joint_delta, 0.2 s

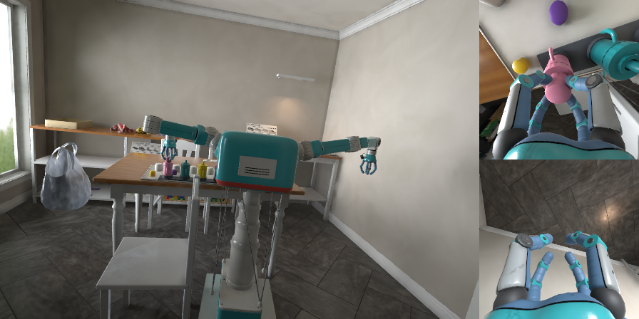R joints 67 98 -77 35 110 -93 -28, 304 -804 191, -1 1 -100, 95 -32 -1, 31, tips 0 -22 123, 22 0 123, 0 22 123, -22 0 123. L joints 117 130 -119 121 -85 84 -44, 263 549 144, 1 1 -100, 58 -82 0, 31, tips 0 21 122, 23 0 122, 0 -24 121, -22 0 122. Torso joints 357. Base. Camera -1401 133 509, 98 -3 -19, -1 -99 12

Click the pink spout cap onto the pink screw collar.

R502501501500498498500500m500499500r501500500 L497501507498507506498485t500471480i460500469m500540471r541500469 B500500500
